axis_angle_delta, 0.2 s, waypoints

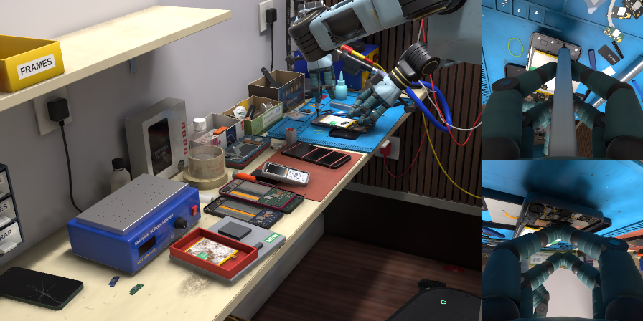R 379 -23 41, 54 47 -70, -66 75 -1, 0, tips 17 -9 128, 19 1 126, -19 5 130, -19 -5 129. L 482 -22 81, -15 -7 -99, 53 -85 -2, 7, tips 19 13 131, 19 -10 131, -19 -3 129, -19 7 131. Base. Camera -528 1255 645, 66 -62 -42, -70 -71 -5

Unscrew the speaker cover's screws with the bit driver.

right position: 0.1 -0.1 -1.0; rotation: -0.04 0.98 -0.17 0.6; gripper: 0.0; thumb: 0.2 1.0 -0.4; index: 0.0 -1.3 -0.7; middle: 0.0 -1.9 -1.2; ring: 0.0 1.9 -1.1
left position: 1.0 -0.7 -0.5; rotation: 0.00 0.01 1.00 37.5; gripper: 0.0; thumb: 0.0 -1.5 -0.6; index: -0.1 2.4 -1.3; middle: 0.0 1.8 -1.1; ring: 0.0 -2.2 -1.3
base: 0.0 0.0 0.0
